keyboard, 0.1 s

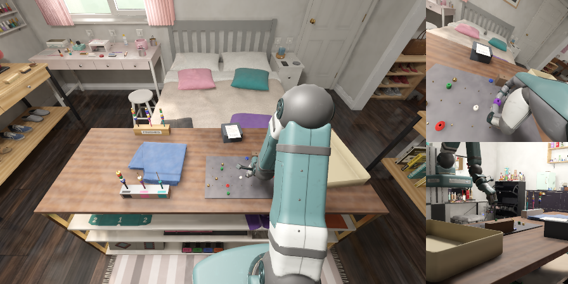R 171 756 534, -23 97 11, 41 0 91, 4, tips 18 33 106, 18 58 108, 7 45 63. Base. Head -8 47. Camera 1680, 0 72 70, 100 0 0

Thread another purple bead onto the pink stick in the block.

> a23 r6 s2 q3 x4
